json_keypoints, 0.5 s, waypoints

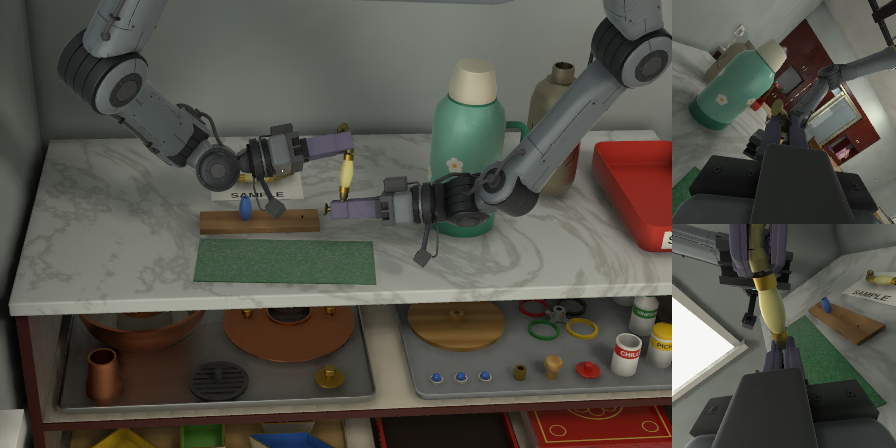R 199 77 110, 7 98 -16, 93 -13 -36, 7. L 239 72 212, 19 -97 16, -78 -5 63, 13. Base. Camera -1371 81 1043, 85 0 -52, 2 -100 3
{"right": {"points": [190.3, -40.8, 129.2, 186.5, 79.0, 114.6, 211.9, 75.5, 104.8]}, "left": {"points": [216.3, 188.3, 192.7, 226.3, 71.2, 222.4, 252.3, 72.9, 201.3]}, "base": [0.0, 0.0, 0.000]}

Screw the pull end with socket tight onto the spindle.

{"right": {"points": [190.0, -41.5, 128.4, 189.7, 77.8, 111.9, 208.2, 75.2, 104.8]}, "left": {"points": [216.8, 188.2, 193.6, 220.7, 70.8, 228.5, 259.1, 73.3, 197.4]}, "base": [0.1, 0.0, 0.000]}
